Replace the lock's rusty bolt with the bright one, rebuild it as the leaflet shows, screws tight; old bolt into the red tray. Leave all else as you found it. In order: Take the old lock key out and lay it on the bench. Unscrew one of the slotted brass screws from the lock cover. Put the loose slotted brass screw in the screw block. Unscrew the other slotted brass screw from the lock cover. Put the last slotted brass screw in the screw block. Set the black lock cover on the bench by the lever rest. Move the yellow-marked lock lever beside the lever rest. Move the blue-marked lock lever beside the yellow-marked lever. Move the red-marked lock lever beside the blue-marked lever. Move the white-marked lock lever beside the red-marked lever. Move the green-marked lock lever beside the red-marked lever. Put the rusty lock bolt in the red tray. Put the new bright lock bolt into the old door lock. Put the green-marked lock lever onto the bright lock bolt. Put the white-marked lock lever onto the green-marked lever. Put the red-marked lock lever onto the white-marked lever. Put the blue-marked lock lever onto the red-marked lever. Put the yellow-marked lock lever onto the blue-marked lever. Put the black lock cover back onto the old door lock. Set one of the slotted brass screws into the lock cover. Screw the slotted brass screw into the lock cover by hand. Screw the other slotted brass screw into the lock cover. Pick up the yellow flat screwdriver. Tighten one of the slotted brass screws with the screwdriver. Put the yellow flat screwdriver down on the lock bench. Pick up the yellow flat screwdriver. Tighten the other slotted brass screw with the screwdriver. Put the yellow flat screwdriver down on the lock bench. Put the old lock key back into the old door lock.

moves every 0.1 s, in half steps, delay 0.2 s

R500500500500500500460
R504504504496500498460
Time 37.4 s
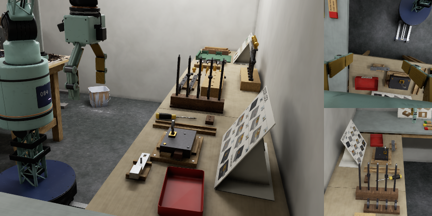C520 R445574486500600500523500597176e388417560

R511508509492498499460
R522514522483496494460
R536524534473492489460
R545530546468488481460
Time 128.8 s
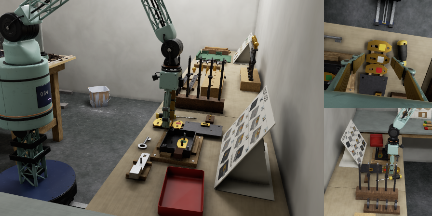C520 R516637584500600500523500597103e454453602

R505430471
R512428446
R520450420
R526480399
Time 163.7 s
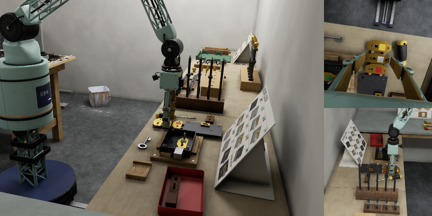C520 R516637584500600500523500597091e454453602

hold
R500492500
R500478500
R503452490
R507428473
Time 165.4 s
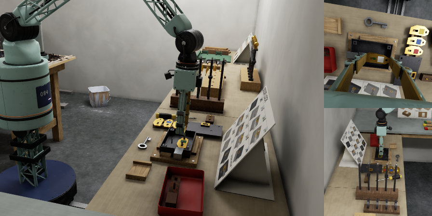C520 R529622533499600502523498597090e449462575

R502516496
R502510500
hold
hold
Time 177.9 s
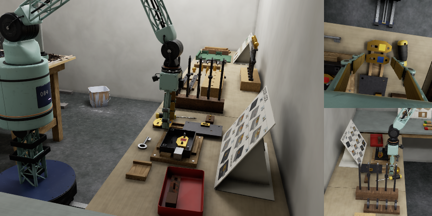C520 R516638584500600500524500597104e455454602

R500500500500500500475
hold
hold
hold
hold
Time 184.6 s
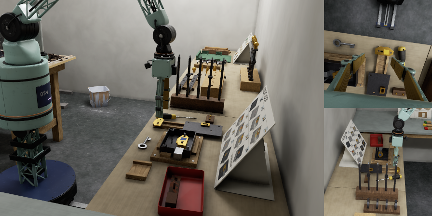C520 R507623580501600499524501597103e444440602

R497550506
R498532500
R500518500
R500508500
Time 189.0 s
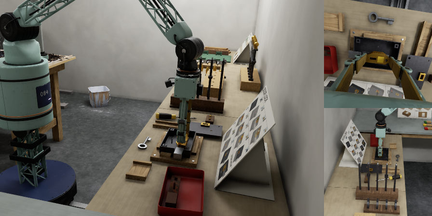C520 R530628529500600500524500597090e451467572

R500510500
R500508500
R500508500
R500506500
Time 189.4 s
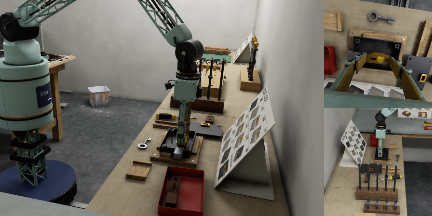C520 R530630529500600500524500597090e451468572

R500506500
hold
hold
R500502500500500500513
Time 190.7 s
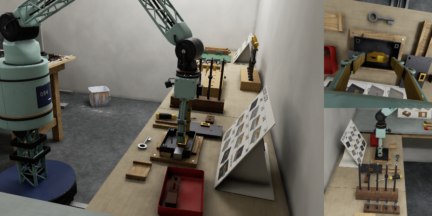C520 R530627530500600500524500597103e451466573

R554498591
R556504595500498502500
R556502595
R556502593
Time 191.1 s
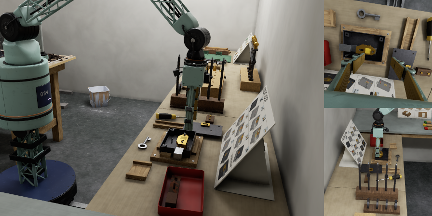C520 R539620545500600500524500597103e454464583

R556502593
R554504593
R549520581
R535544561
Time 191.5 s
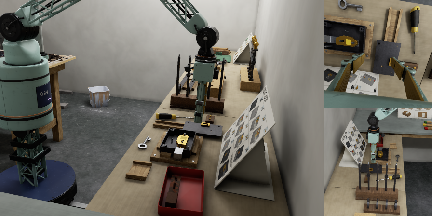C520 R551621565499600499523501597103e461467596

R522554536
R510548517
R502530502
R500512498
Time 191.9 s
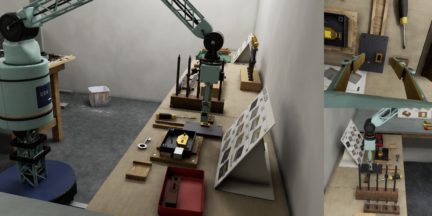C520 R559628579498600499523501597103e468475604

hold
R500500500
hold
R500506500500500498460
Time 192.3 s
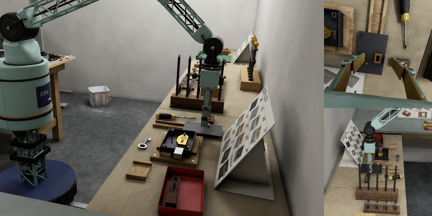C520 R560632579499600500523500597103e468477603

R500514498500500498460
R500520498500500500460
R500520500500500500460
R500512500500500500460
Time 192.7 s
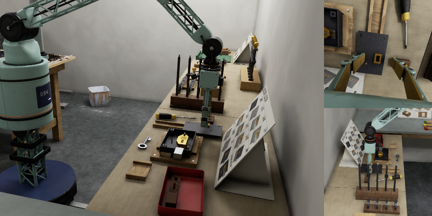C520 R560633579500600500523500597101e468478603

R500502500500500498467
hold
hold
hold
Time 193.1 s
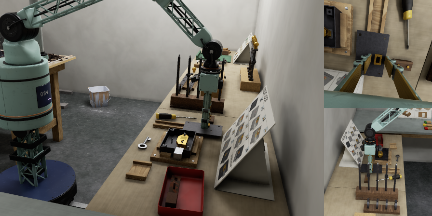C520 R560636579500600500523500597047e469479603

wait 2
R500500500500500500460
R500500500500500500460
R500500500500500500460
R500500500500500500460
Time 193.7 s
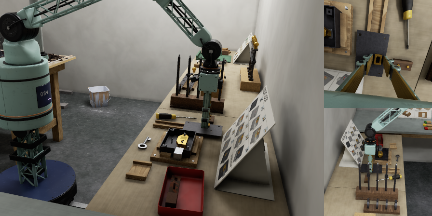C520 R560636579501600500523500597042e469479603

hold
hold
R500492500
R500478500
R500450498
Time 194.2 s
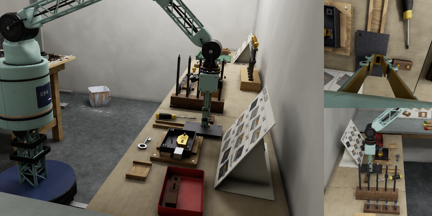C520 R560636579501600500523500597028e469479603

R498420496500498502500
R486412485500486502500
R472434467500468500500
R459466452500456500500
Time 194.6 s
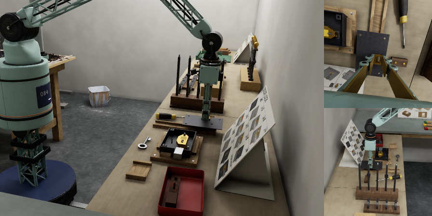C520 R559625579501600500521499598028e466473603

R454488448500454502500
R456496446498452502500
R456496448498452502500
R454496448498452502500
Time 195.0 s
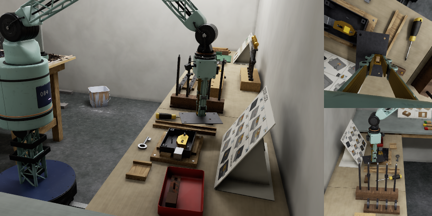C520 R551619569502600501489499599028e460464598

R454496446498452502500
R454496446498452502500
R456496448498452502500
R454496448498452502500
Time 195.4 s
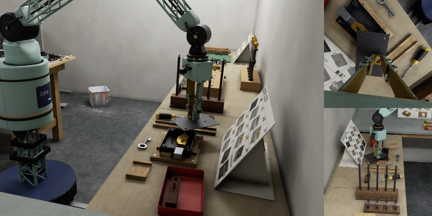C520 R541619557501600501453499588028e455460591

R454496448498452500500
R454496448498452500500
R454496448498452500500
R456496446498452502500
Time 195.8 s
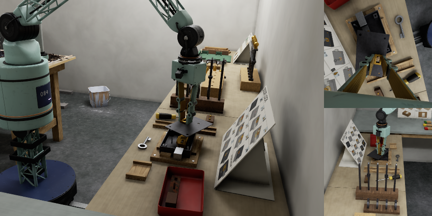C520 R531619546501600502424500565028e450457583

R454498448498454502500
R461506456498460500500
R472518467498470500500
R484524482498482500500
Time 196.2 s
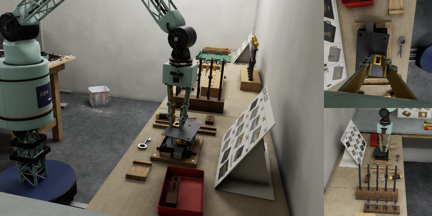C520 R522619535500600502406499534028e445455576

R493522493
R498510498
R500504500
hold
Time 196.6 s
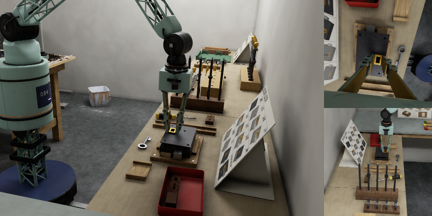C520 R519624531500600502403500523028e445458572

hold
hold
R500498500498498498500
R500500498
R500502498
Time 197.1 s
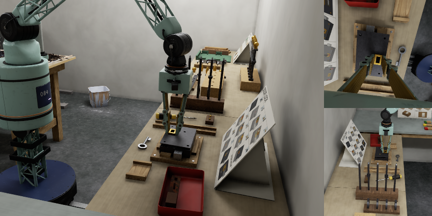C520 R519625531500600501403500523028e445458572

R500504498500502500500
R500504500
R500504500
R500504500
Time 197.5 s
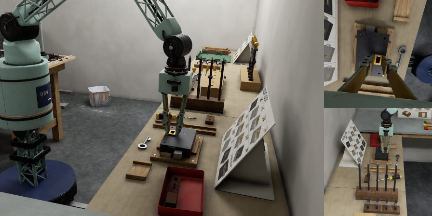C520 R519626531500600501403500523028e445459572

R500504500
hold
hold
hold
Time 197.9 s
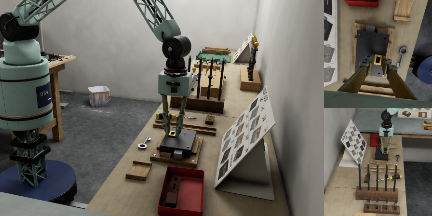C520 R519627531501600500403501523028e445459572

R500496500500500498500
hold
hold
hold
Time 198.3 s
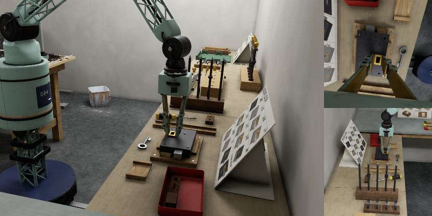C520 R518627531501600501403501523028e445459572

R500500500500500500510
R500500500500500500506
hold
hold
hold
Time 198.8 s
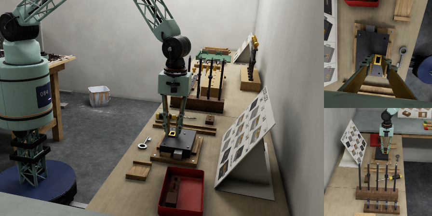C520 R519627531501600501403501523031e445459572

R500490500500500502500
R502476502
R514468519502512502500
R530474541500528500500
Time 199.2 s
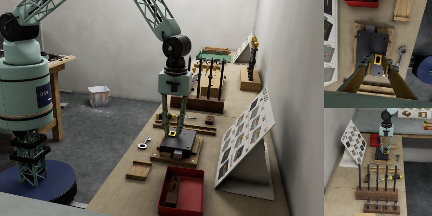C520 R519626531500600501403500523034e445459572

R547484561500540500500
R554492575500546502500
R558500576500550502500
R560502578500552500500
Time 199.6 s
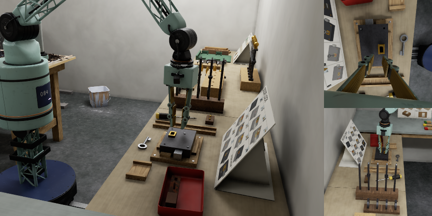C520 R526621541501600501411500545034e447456578

R558500578500552498500
R558500578500552498500
R558502578502550498500
R558500578502550498500
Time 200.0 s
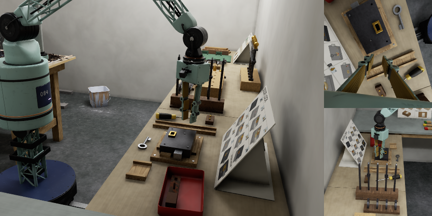C520 R539621558500600500434500575034e454460589

R558500576502552498500
R558500576502552498500
R558502576502550498500
R558500578502550498500
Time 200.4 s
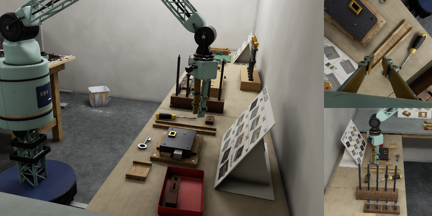C520 R551621575500600500468500595034e460464600

R556504577500550498500
R556512575500550498500
R544528560502540498500
R530546539502526498500
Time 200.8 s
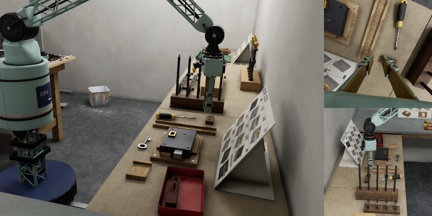C520 R564621591500600499506501600034e467471610

R516548520502514498500
R507534509
R500518500
R498512498
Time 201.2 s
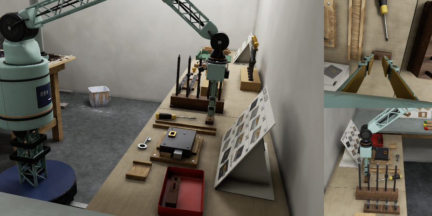C520 R570630599499600500524500597034e472480616

hold
R500502500
hold
hold
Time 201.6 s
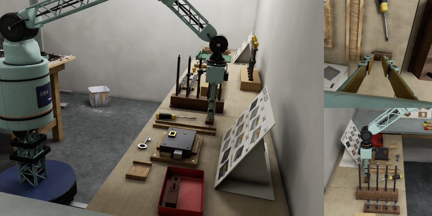C520 R570632599500600500523500597034e473481615

R500500500500500500487
hold
hold
hold
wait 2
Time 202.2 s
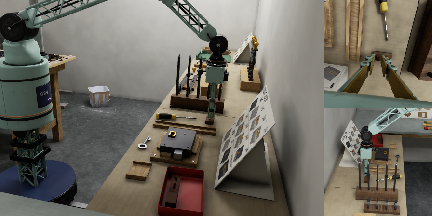C520 R570632599501600500523500597022e473481615

R500504500
R500514500
R502522500
R502522500
R500514500
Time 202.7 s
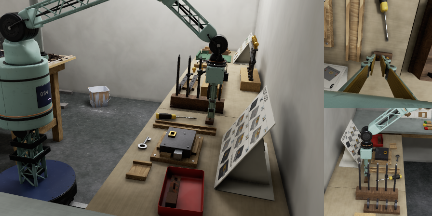C520 R570633599501600500523500597021e473482615

R500506500
hold
hold
hold
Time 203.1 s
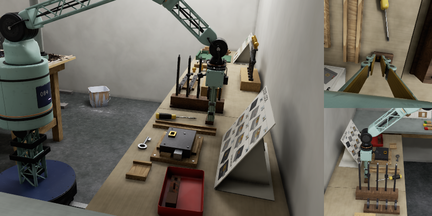C520 R570637599500600500523500597021e474485615

R500500500500502500479
hold
R500500500500500500500
hold
R500494500
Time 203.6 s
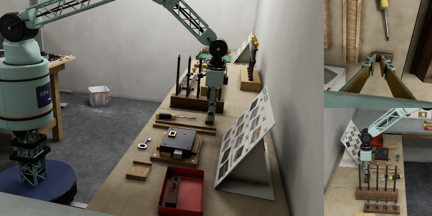C520 R570637599500600500524500597011e474485615

R500480500
R498458496
R491430487
R481418472
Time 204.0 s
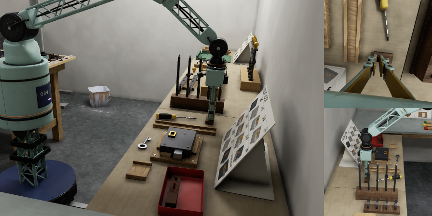C520 R570635599501600500524500597010e473483615

R464434445
R448462423
R440486410
R438494408
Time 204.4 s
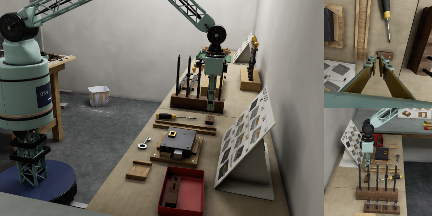C520 R566620593502600499524500597010e467471612

R440502408
R438500408
R438500408
R438502408
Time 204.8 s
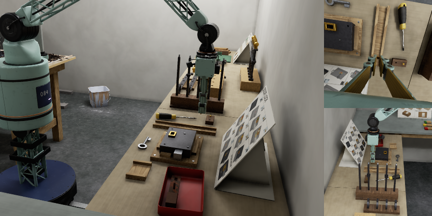C520 R553618573501600501524499597010e460464600

R440500408
R440498408
R438500408
R436502408
